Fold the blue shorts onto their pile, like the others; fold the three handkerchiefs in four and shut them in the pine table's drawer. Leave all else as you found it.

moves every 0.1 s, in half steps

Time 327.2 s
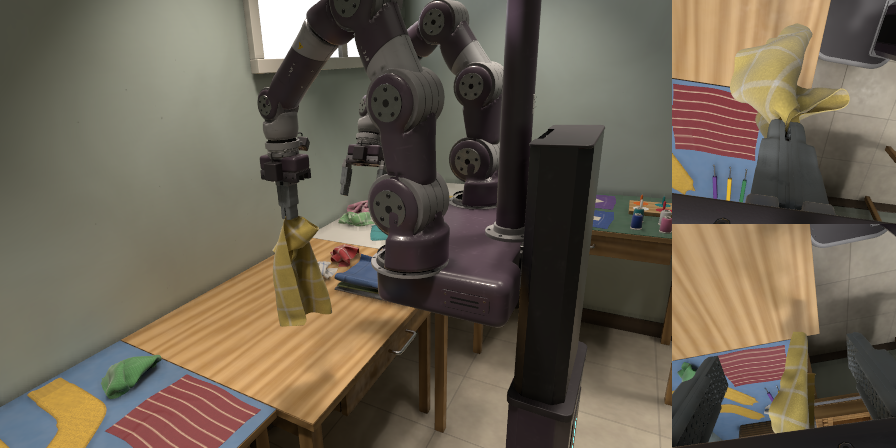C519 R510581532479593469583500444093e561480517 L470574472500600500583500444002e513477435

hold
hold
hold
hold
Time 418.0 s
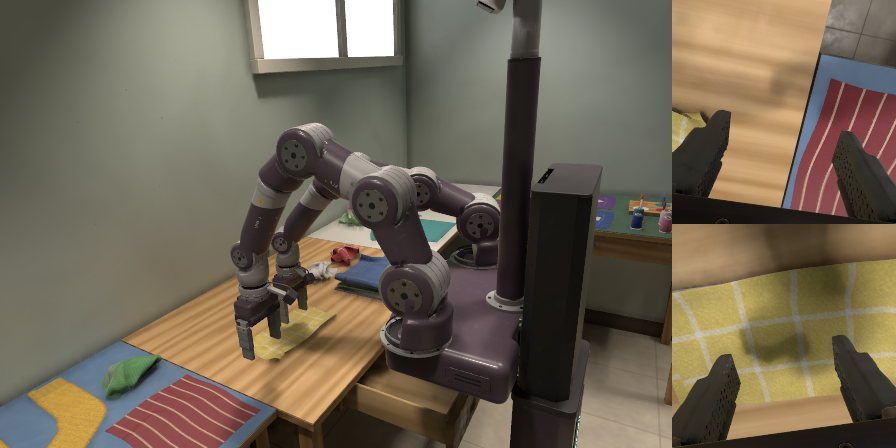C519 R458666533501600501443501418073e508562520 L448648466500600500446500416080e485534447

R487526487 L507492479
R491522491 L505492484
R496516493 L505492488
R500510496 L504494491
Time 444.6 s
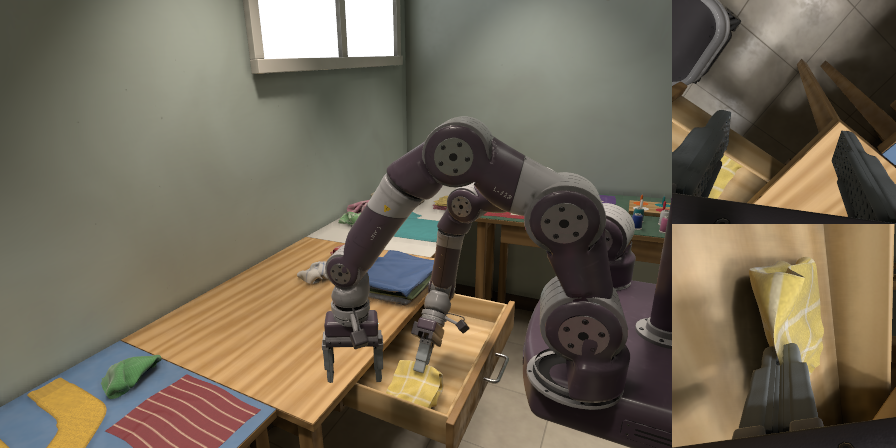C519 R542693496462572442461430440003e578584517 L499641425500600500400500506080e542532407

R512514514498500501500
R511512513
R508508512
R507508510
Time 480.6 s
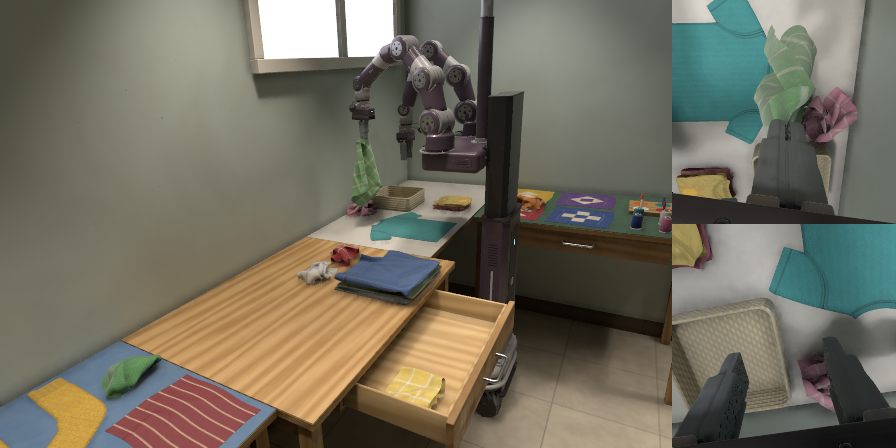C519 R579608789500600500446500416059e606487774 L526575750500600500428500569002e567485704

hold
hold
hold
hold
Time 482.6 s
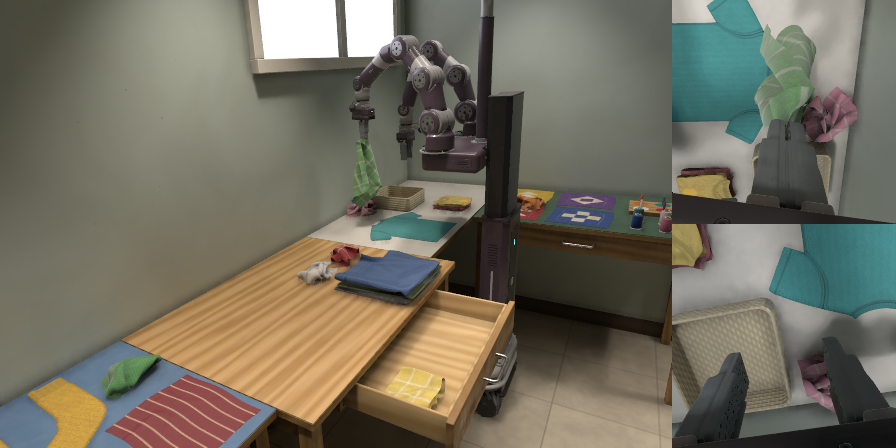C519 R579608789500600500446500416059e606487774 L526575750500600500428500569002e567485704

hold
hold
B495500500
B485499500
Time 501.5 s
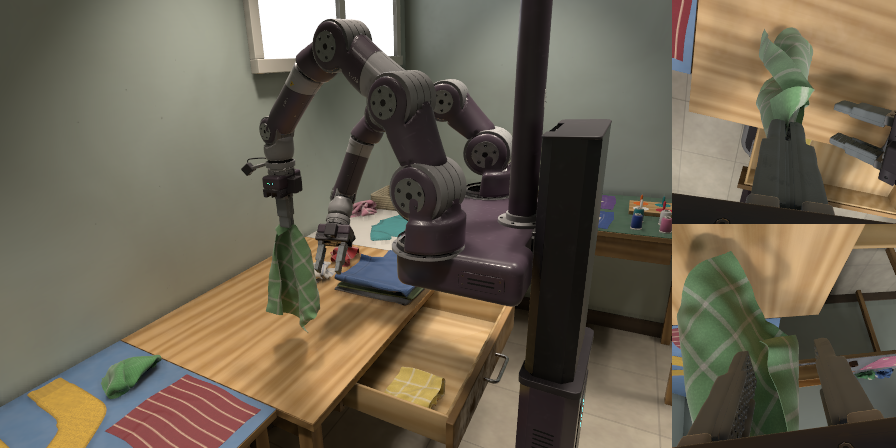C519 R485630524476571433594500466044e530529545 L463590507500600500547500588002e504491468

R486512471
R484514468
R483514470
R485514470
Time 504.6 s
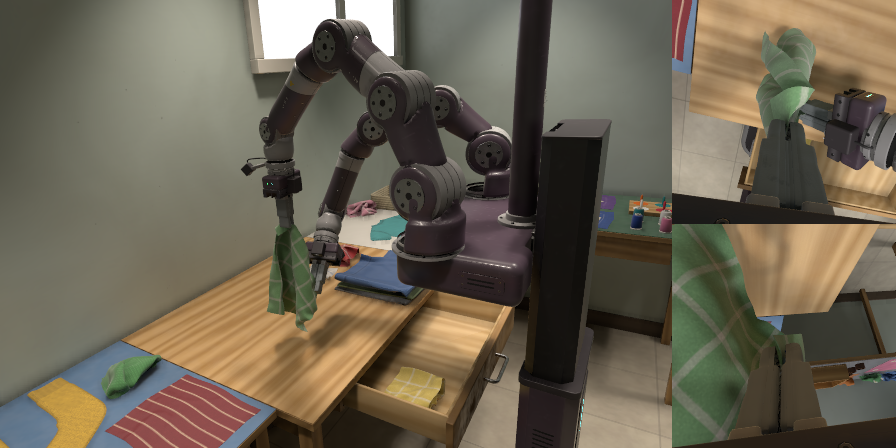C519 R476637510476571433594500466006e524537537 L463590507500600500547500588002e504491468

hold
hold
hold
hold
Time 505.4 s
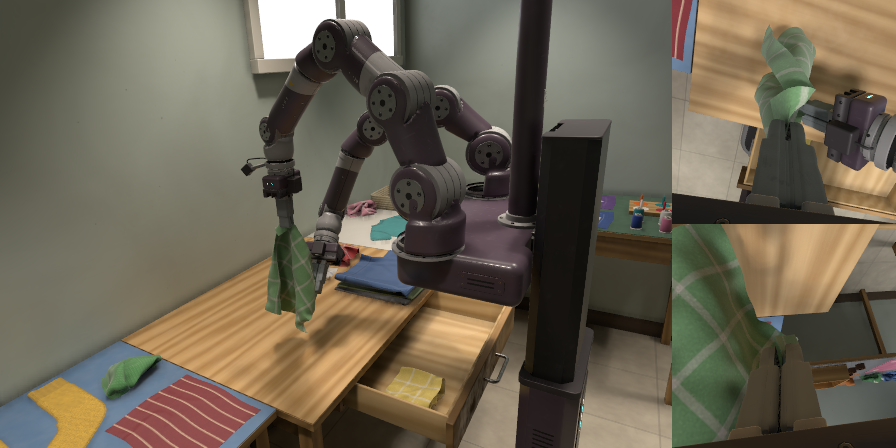C519 R476637510476571434594500466006e524536537 L463590507500600500545500589002e504491468

R518480522512504496500 L498500487500478500500
R521476530513504494500 L497502486500472500500
R522474531514504493500 L498502483500470500500
R521474530514504493500 L498504483498470501500
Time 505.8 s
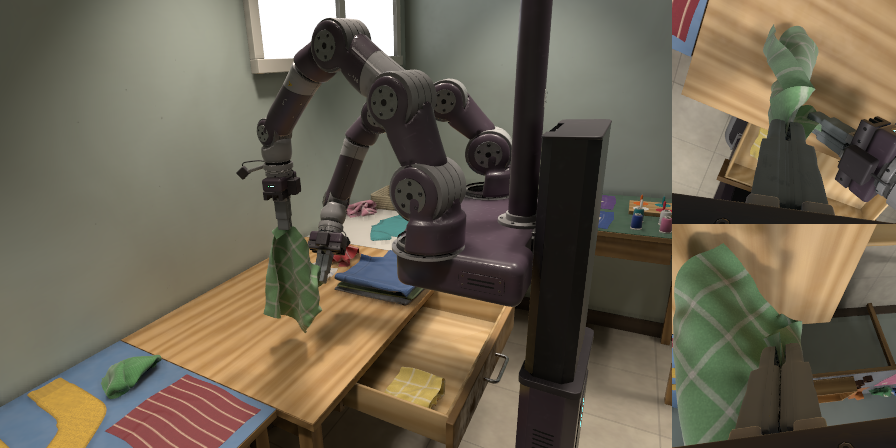C519 R480633516476577440593500463006e528528538 L462590504500600500530500595002e503491467

R521474528514504493500e510456502 L498504483498470501500e497504499
R521474528514504493500 L499504485500470500500
R519474524514504493500 L500504487500470500500
R518476522515504495500 L502506486500468500500
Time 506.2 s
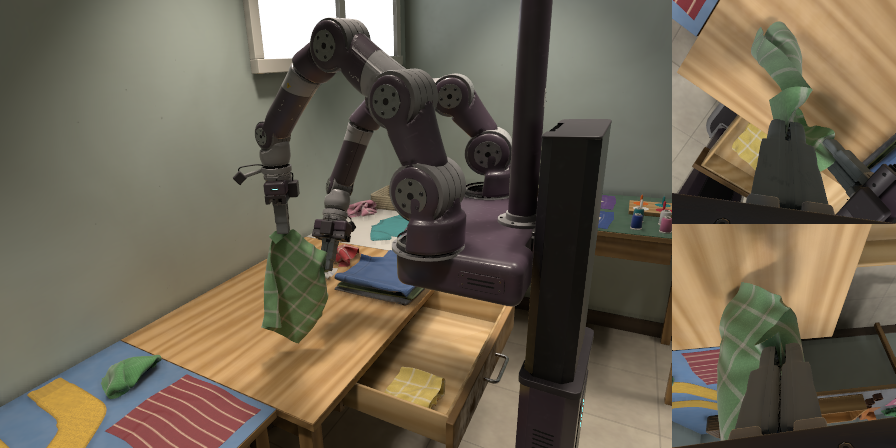C519 R484627522478584450591500459006e531518538 L462592501500600500507500600002e503491466

R516476519515502495500 L501504484500468500500
R515474517514502493500 L502504486500470500500
R512474514516504492500 L503506487500470500500
R511474513516504492500 L503506487500470500500
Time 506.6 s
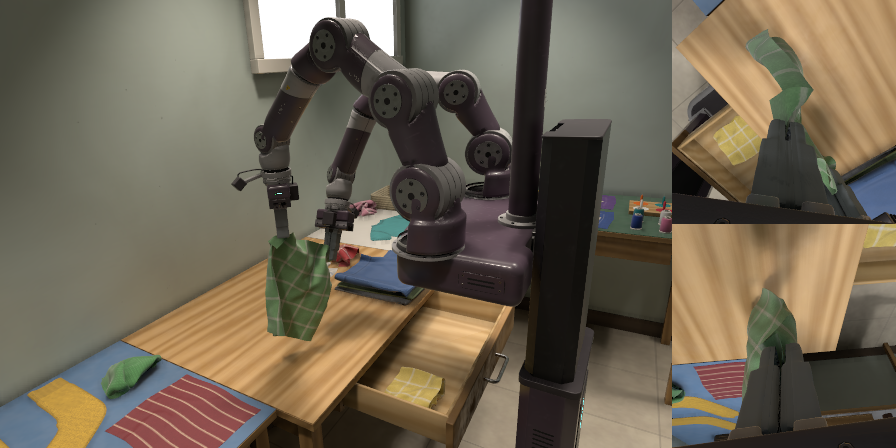C519 R487621527481590461590500457006e534511535 L462593498500600500480500598002e503491465

R513476512515504490500 L503508487501470502500
R513476512515504490500 L504508487501470502500
R512476510515504490500e504486491 L507508487500468500500e494496501
R511474508516504492500 L505510488500468500500
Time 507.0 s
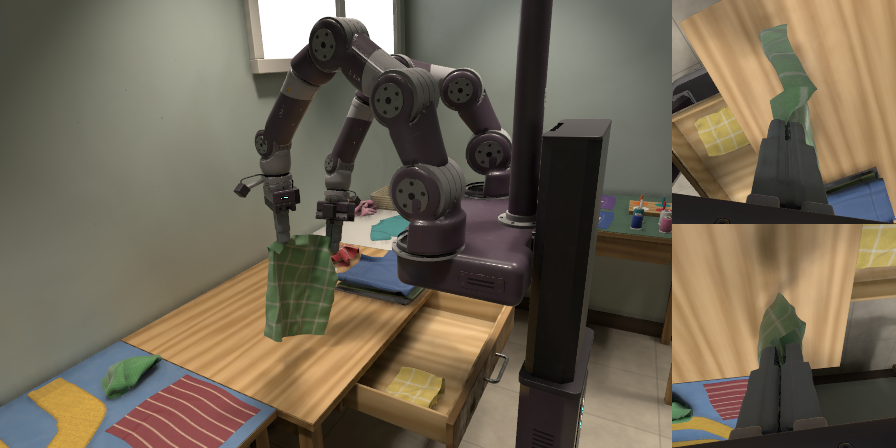C519 R489616529486595472589499453006e536505532 L462595495500600500458500591002e502490464

R511474508516504492500 L507512487500470500500
R511476508514506493500 L507512487500470500500
R513474507513506491500 L507512487500470500500
R512474505515504490500 L507512487500470500500
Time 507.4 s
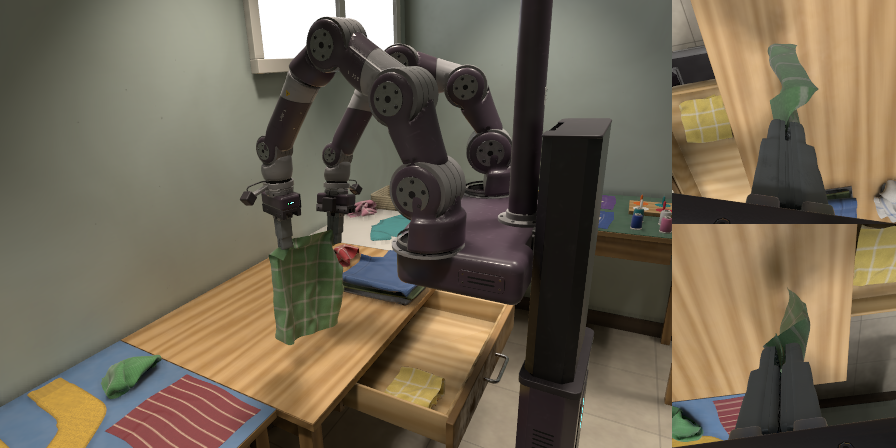C519 R491611531491598483586500450006e539500529 L463599492500600500438500578002e501491464

R510476506515504490500 L508512489500470500500
R510476506516504492500 L508514489500470500500
R509478504514504493500 L508514489500472500500
R506480504513504494500 L509510491500476500500
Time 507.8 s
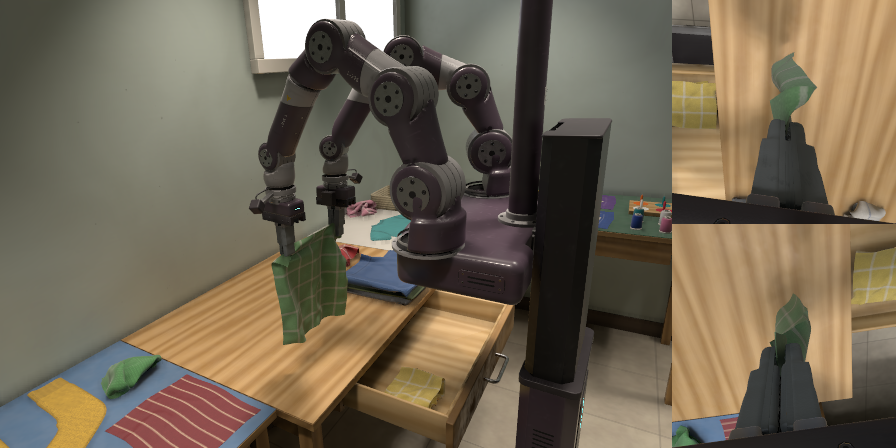C519 R493606533496600494585500447006e540496525 L464602490500600500424500564002e501491464

R505484502508502494500 L506508495500482500500
R504488500504502496500 L504506496498488501500
R504494500504500498500 L504502496498494501500
hold
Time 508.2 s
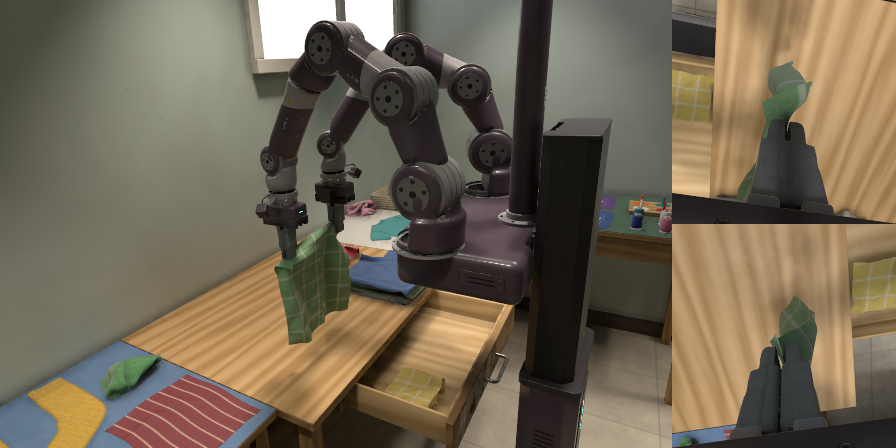C519 R493604533500600500584500446006e540495524 L465604489500600500416500554002e501492464

hold
hold
R502498499
hold
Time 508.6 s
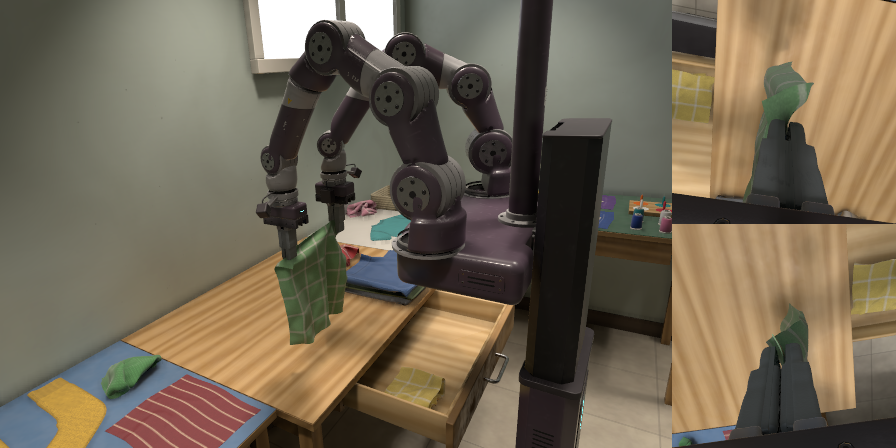C519 R494604533500600500584500446006e540495524 L465603489500600500416500554002e501492464

hold
hold
hold
hold
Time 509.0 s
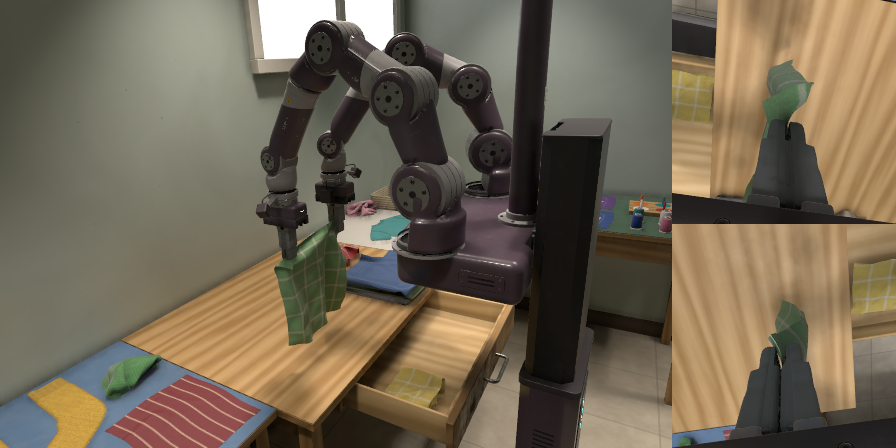C519 R493604533500600500584500446006e540495524 L465603489500600500416500555002e501492464

hold
hold
hold
hold
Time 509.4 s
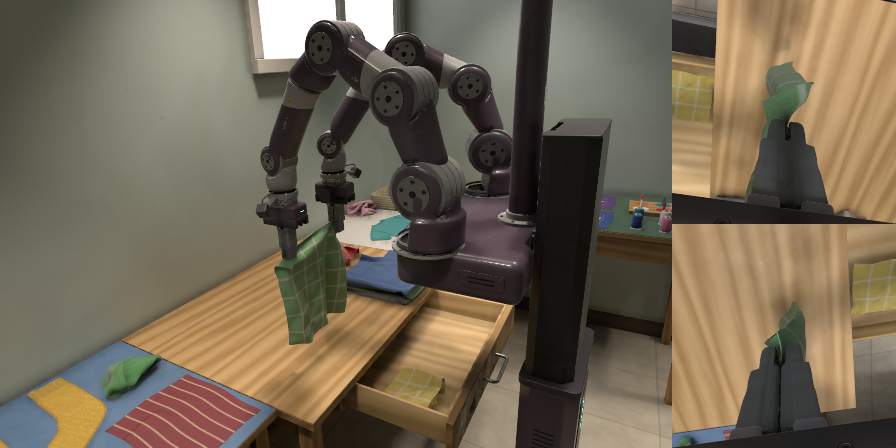C519 R493604533500600500584500446006e540495524 L465603489500600500416500555002e501492464

hold
hold
hold
hold
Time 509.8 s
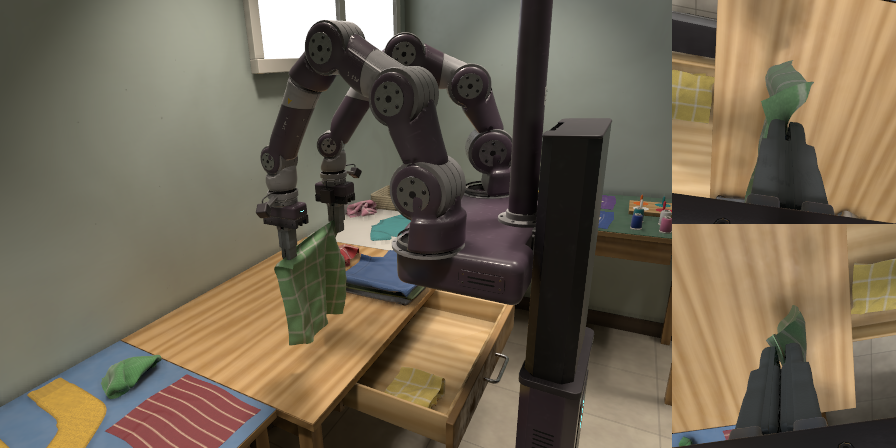C519 R493604533500600500584500446006e540495524 L465603489500600500416500555002e501492464

hold
hold
hold
hold
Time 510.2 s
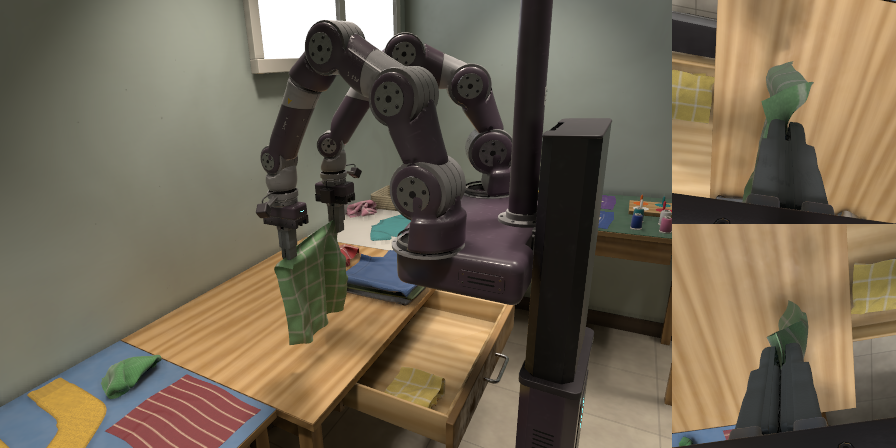C519 R493604533500600500584500446006e540495524 L465603489500600500416500555002e501492464

hold
hold
hold
hold
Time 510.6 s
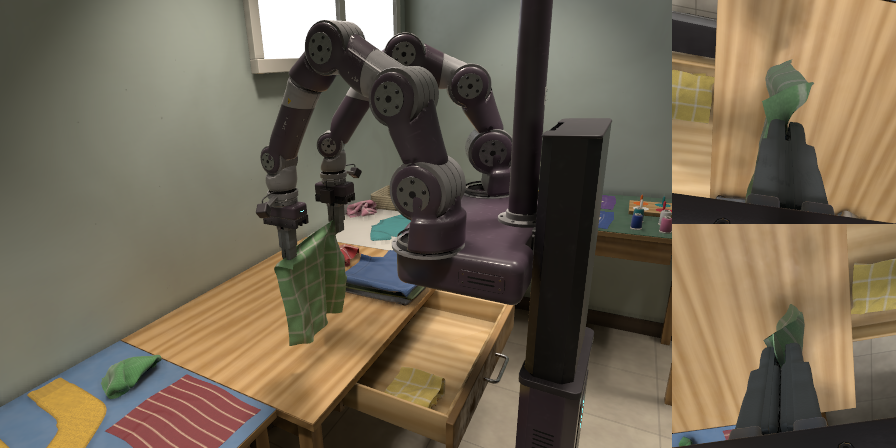C519 R493604533500600500584500446006e540495524 L465603489500600500416500555002e501492464

hold
hold
hold
hold
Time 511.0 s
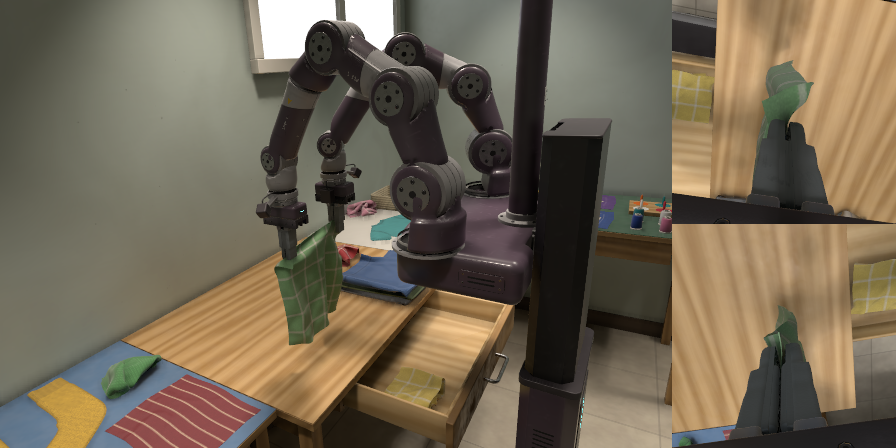C519 R493604533500600500584500446006e540495524 L465603489500600500416500555002e501492464

hold
hold
hold
hold
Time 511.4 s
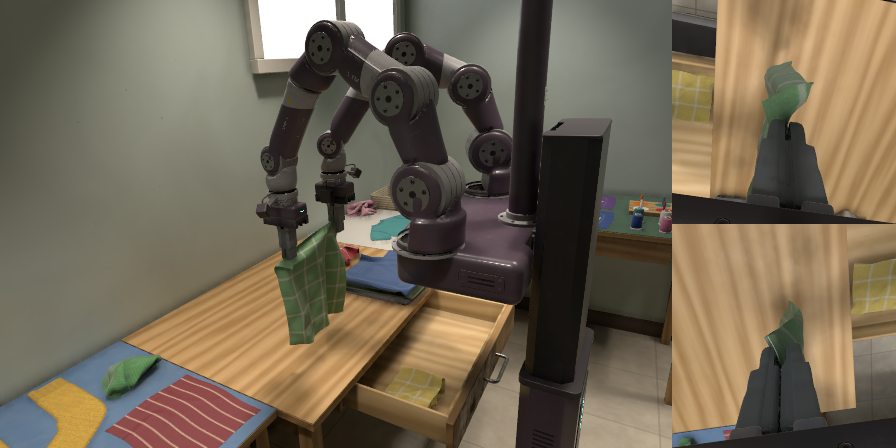C519 R493604533500600500584500446006e540495524 L465603489500600500416500555002e501492464

hold
hold
hold
hold
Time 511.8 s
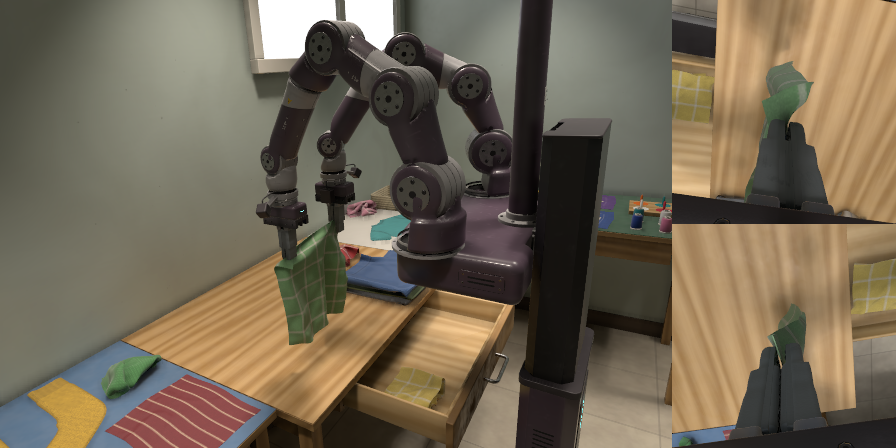C519 R493604533500600500584500446006e540495524 L465603489500600500416500555002e501492464

hold
hold
hold
hold
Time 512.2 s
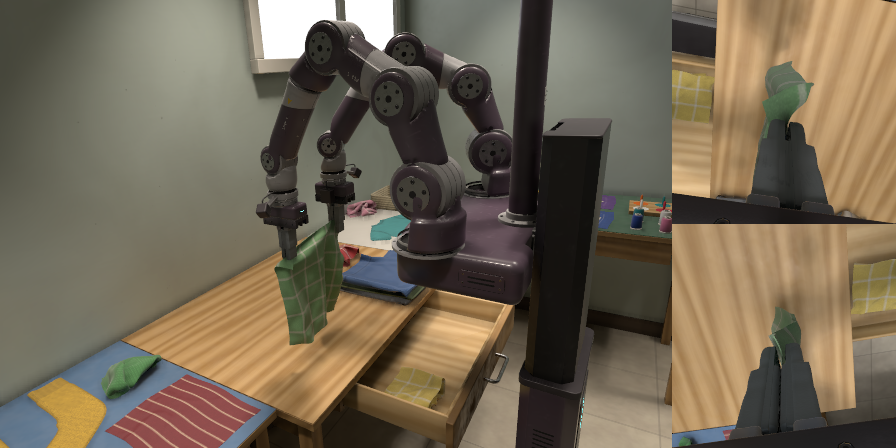C519 R493604533500600500584500446006e540495524 L465603489500600500416500555002e501492464

hold
hold
hold
hold
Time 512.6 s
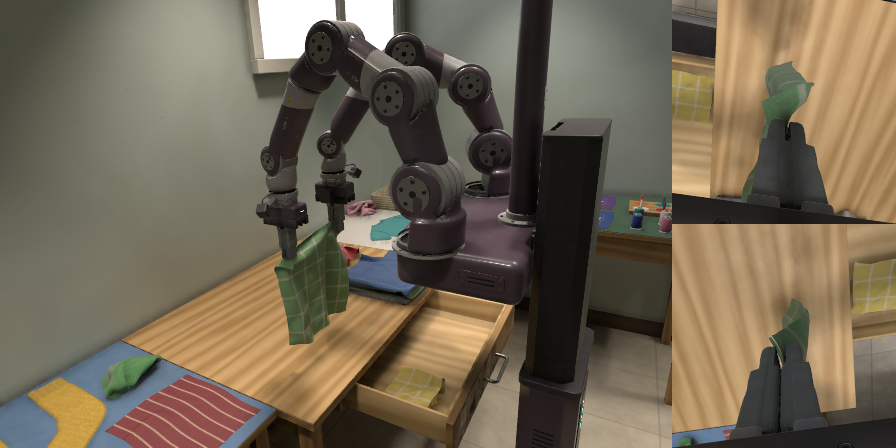C519 R493604533500600500584500446006e541495524 L465603489500600500416500555002e501492464

hold
hold
hold
hold
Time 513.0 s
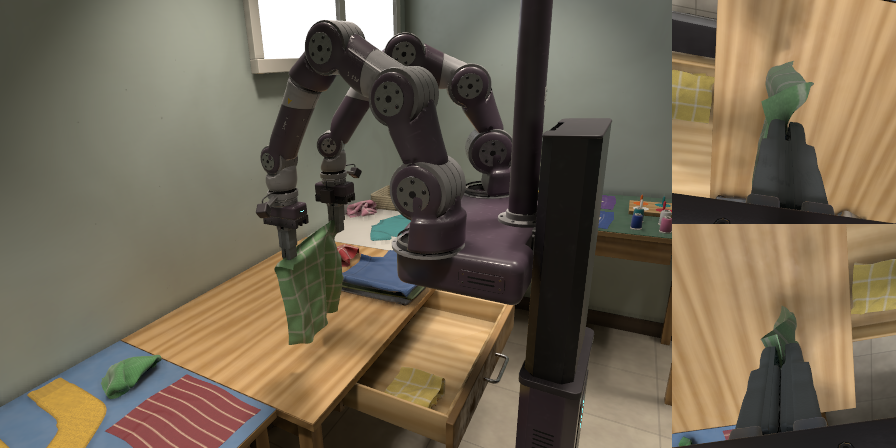C519 R493604533500600500584500446006e540495524 L465603489500600500416500555002e501492464

hold
hold
hold
hold
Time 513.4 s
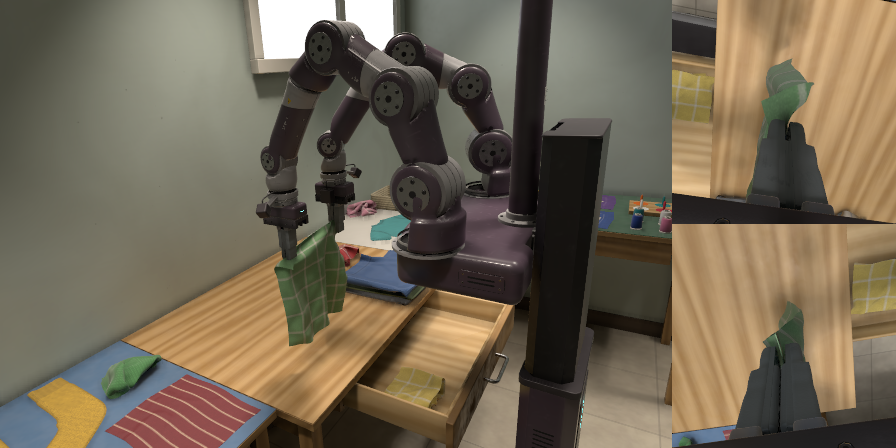C519 R493604533500600500584500446006e540495524 L465603489500600500416500555002e501492464

hold
hold
hold
hold
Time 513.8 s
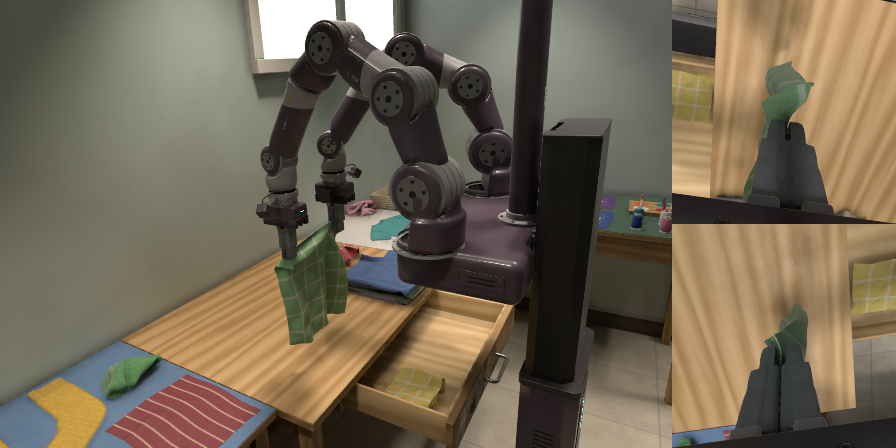C519 R493604533500600500584500446006e540495524 L465603489500600500416500555002e501492464

hold
hold
hold
hold
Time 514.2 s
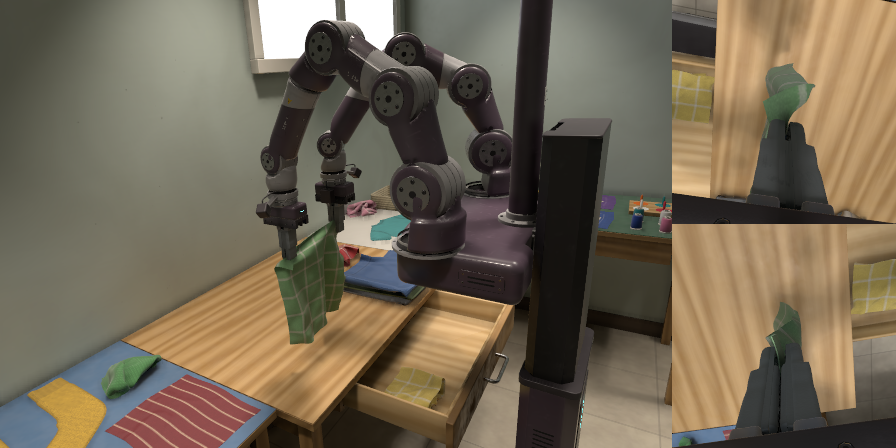C519 R493604533500600500584500446006e540495524 L465603489500600500416500555002e501492464

hold
hold
hold
R489498510501500502500 L487498511502500504500
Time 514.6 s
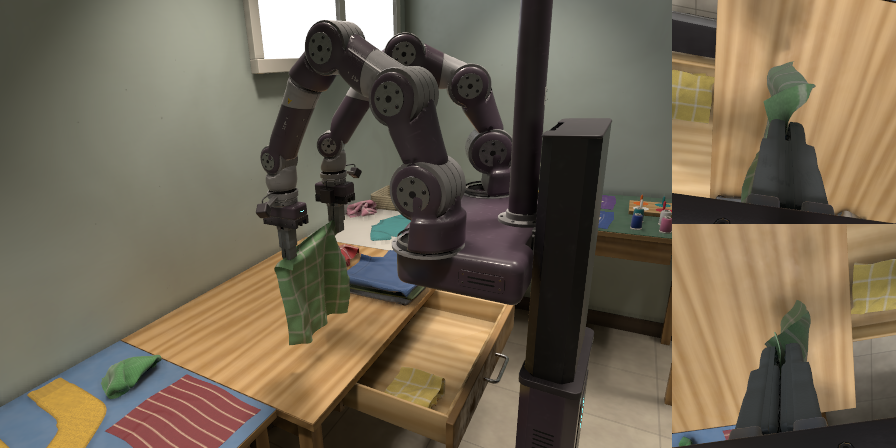C519 R493604533500600500584500446006e540495524 L465603489500600500416500555002e501492464

R472500521503500505500 L471500523503500505500
R452502533504500509500 L453502535504500509500
R439504544505500511500 L441504543507500510500
R434504547508500512500 L436506547508500512500
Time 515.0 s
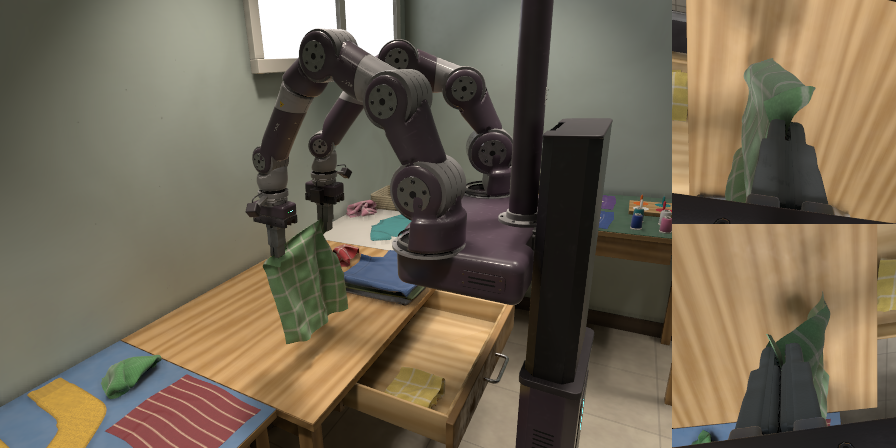C519 R484604540495600503584506446006e536499526 L456604496495600503416494555002e496495467

R436506546508500512500 L436506547509500513500
R434508547509500513500 L435508548509500513500
R431512550507500514500 L432510552506500513500
R426518553506500513500 L427516555506500513500
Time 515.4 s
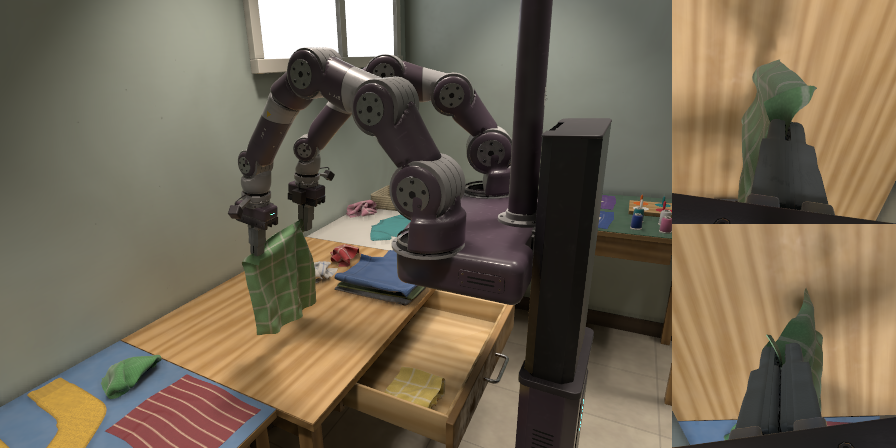C519 R469607550487599508583515447006e529507531 L441607507487599508417485554002e490503472

R427522555508500512500 L427524555508498512500
R438526547508500512500 L438528547508498512500
R457530530506500513500 L457530530508500512500
R486532512504502509500 L486530512
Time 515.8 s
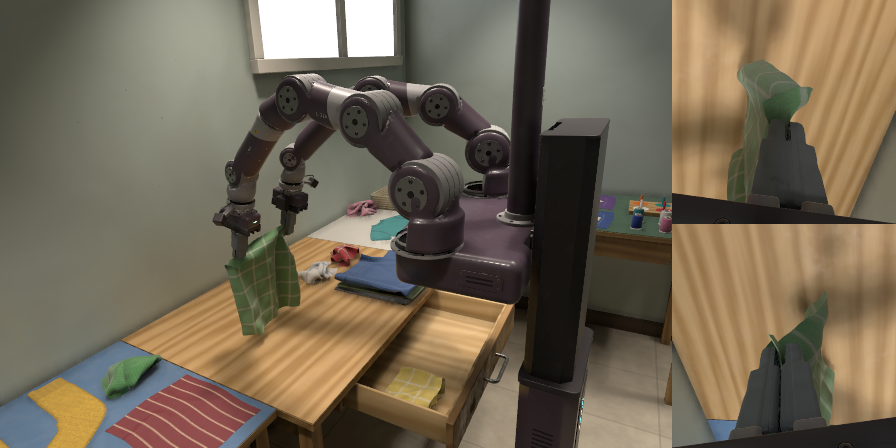C519 R455613560480597513582523448006e523518535 L427613517480597512418477553002e483514477

R509534496 L509534496503500505500
R524538486 L522538487
R530540483 L529540481
R533538481499498498500 L532538479499500498500
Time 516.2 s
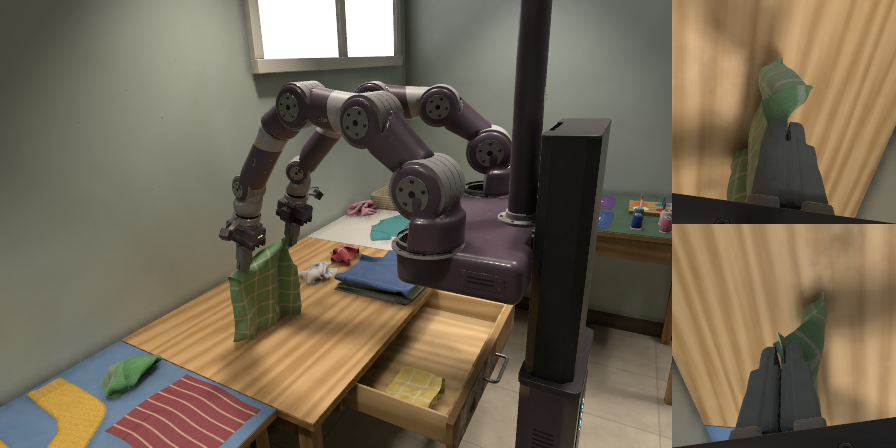C519 R458622558478597514581526447006e522520534 L431622515478597514419474553002e483517478

R536536478497498495500 L536536478497500495500
R539532476495500494500 L537532475495500494500
R541532475495500494500 L540530473495500494500
R545530473496500493500 L544530471496500493500
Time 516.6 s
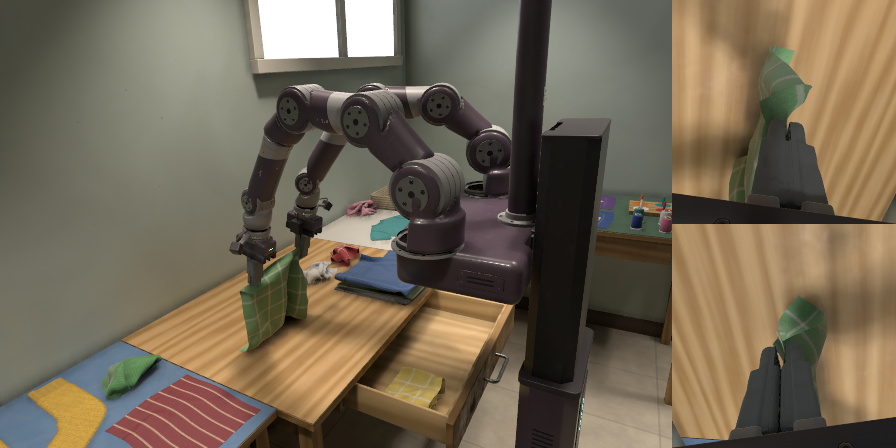C519 R466629553482598511582521447006e522521533 L439629510483598511418479553002e483518478

R547530472496500493500 L544530471496500493500
R545528473495500494500 L544530471495500494500
R545530473495500494500 L544530471495500494500
R545530473496500491500 L544530471494500492500
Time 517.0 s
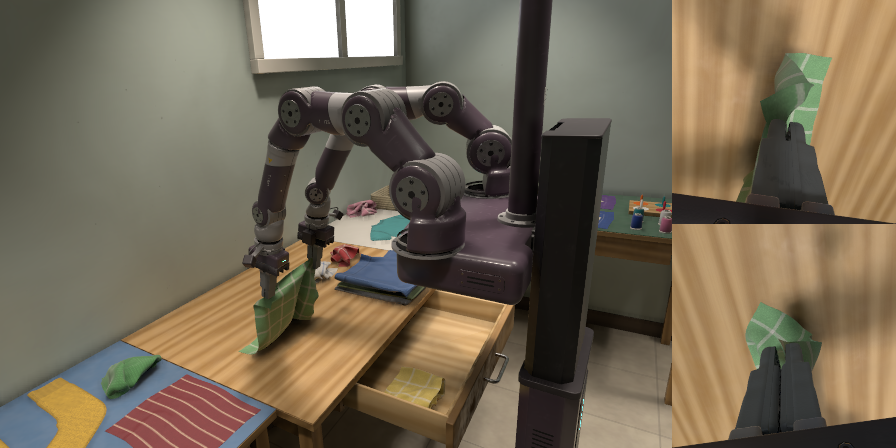C519 R476637547487599508583515447006e522523532 L448636504487599508417485554002e484520478

R543528474496500491500 L543530474494500492500
R547530472494500492500 L544530471494500492500
R545530473494500492500 L544530471496500491500
R545528473494500492500 L542528472496500491500
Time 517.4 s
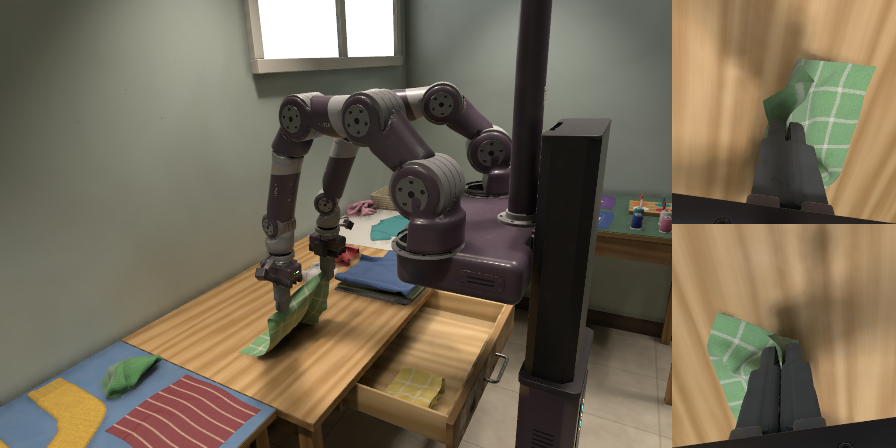C519 R484643542493600505584509446006e522525530 L456643499493600504417492554002e484522478

R545528473494500492500 L544530471494500492500
R541528475496500491500 L542528472495500494500
R541528475496500493500 L540528473495500494500
R541526475 L538526474
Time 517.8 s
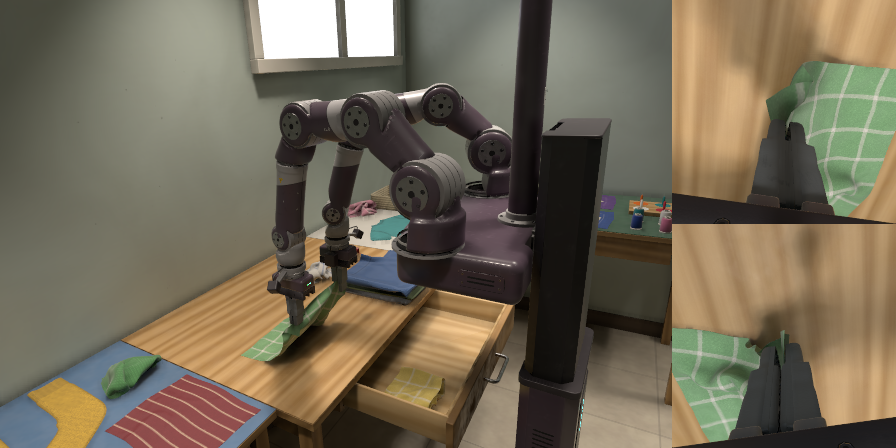C519 R494650535500600501584501446006e521528529 L466650492499600500416499555002e484526479

R540526478 L538526477
R538526479 L538526477
R536524478 L535524476
R532522479 L531522478
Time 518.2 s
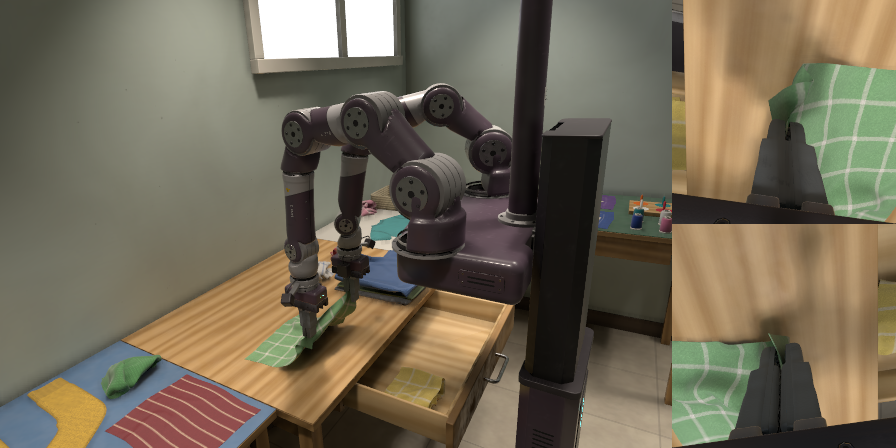C519 R502656530500600500584500446006e521531526 L474656487500600500416500555002e484530480

R528518484 L527520482
R521512489 L521514487
R514508493 L513508491
R509504496 L509502496
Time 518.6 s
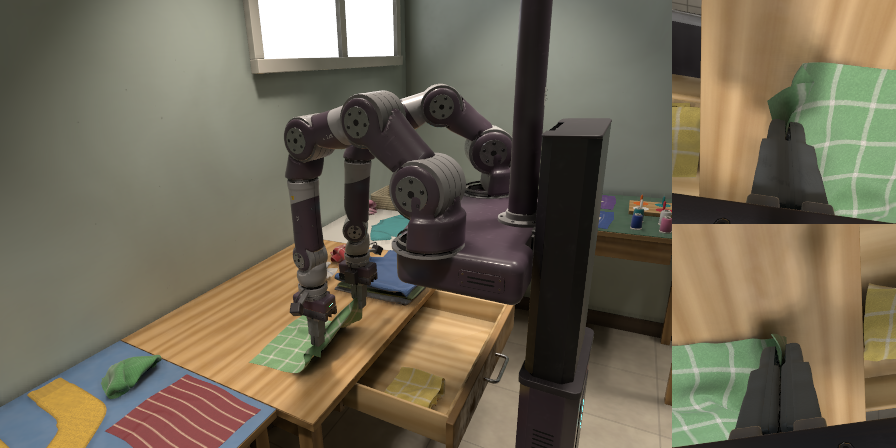C519 R506660527500600500584500446006e521534525 L478660484500600500416500555002e485533479

L504500498
Re488498504
hold
hold
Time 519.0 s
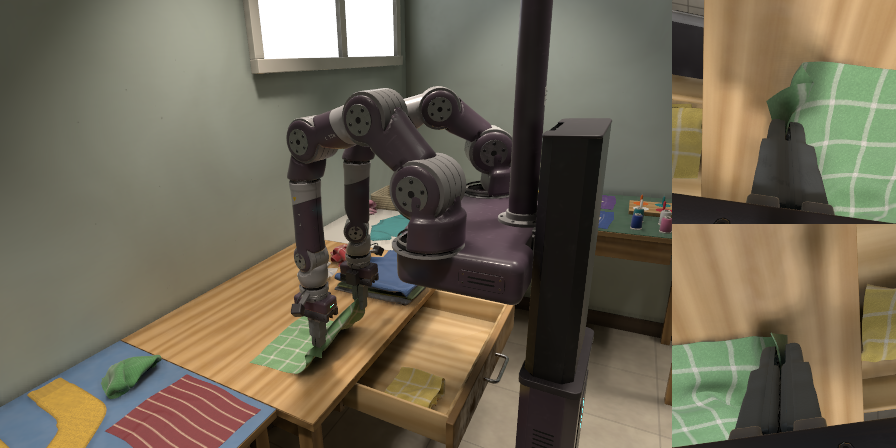C519 R506660527500600500584500446006e519534525 L478660484500600500416500555002e486533478

hold
hold
hold
hold
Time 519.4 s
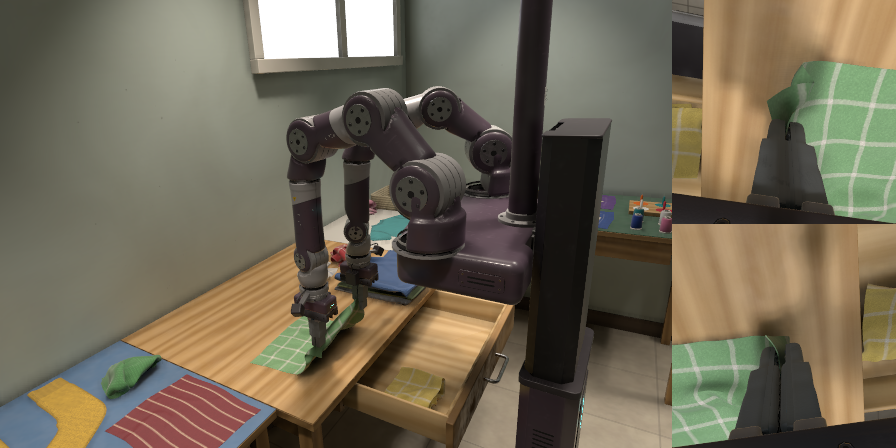C519 R506660527500600500584500446006e520534525 L478660484500600500416500555002e486533478

L502498499
hold
hold
hold
